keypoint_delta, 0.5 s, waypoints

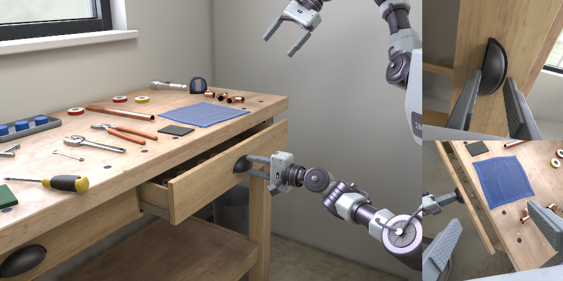R 210 143 1280, -66 74 -14, -56 -36 75, 104. L 98 475 1104, -81 0 59, 0 -100 0, 33. Camera 523, -1 34 94, 100 3 0

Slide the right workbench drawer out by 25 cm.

R499500501500500500500501500 L586501436501532501501467501
